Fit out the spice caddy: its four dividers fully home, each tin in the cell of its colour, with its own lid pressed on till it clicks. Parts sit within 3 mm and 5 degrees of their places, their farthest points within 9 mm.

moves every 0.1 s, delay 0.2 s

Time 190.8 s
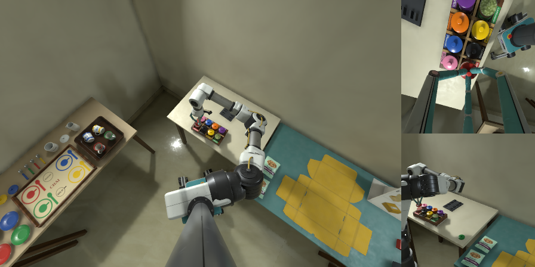C569 R493751373501600499429500429008t500492698i510506699m491506699e575692341

hold
hold
Rt500510496i483490492m517492492
hold
hold
hold
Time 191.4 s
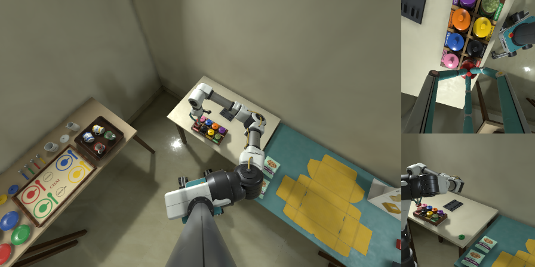C569 R493751373500600500429500429008t500492698i510506699m491506699e574692341

R499506499
R499514499
R500521499
R500522499
R500520499
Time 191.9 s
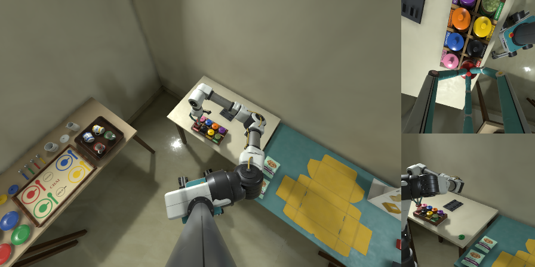C569 R492753374500600500429500429008t500491698i510506699m491506698e574693341

R499516499
R499513499
R499512499i482491493m516492494
R499513498
R500516498
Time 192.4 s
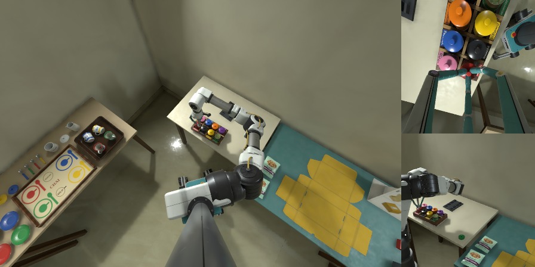C569 R492762374500600500429500429008t500491698i510506699m491506698e574696339

R500516498t500513496i484491494m515491494
R500516499
hold
hold
R500511498t500509497i488493496m511493496
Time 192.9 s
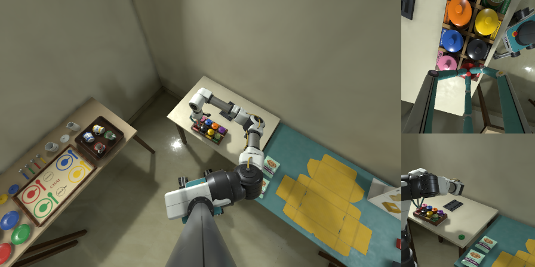C569 R492762376500600501429500429008t500491698i510505698m491505698e573696341

R500506498t500503499i496498499m504498499
R500504498t500499500i501500500m499500500
R500501498t500499500i501501500m499501500
R500499498t500498500i502501500m498501500
R500497498t500497501i502502501m498502501
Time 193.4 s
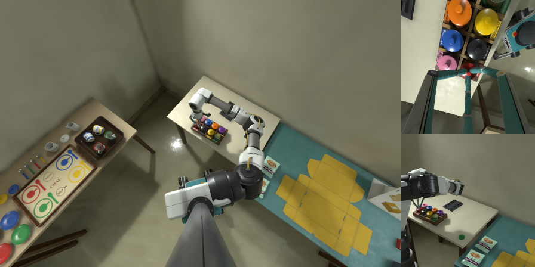C569 R492762375500600500429500429009t500490698i511505698m491505698e573696340

R500491498t500493501i505504501m494504501
R501485497t500488501i509506501m490506501
R509477491t500491501i506504501m493504501
R519473483t500496501
R534478473
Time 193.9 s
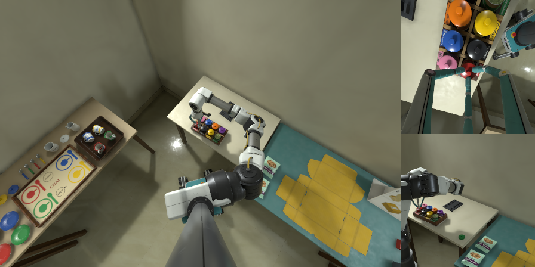C569 R493760374500600500429500429026t500481699i517510699m484510699e574695340

R546488465
R553499459
R555505457
R554507457
R554508458
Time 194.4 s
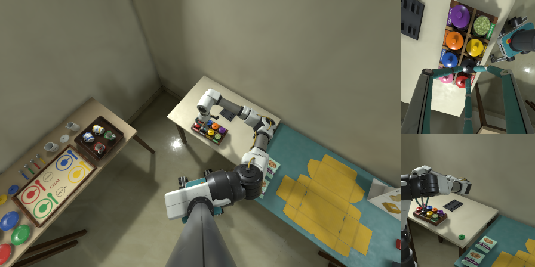C569 R507754363500600501429500429033t500477700i520512699m480512699e590692334

R553509458
R553510457
R553510457
R554510458
R554509458
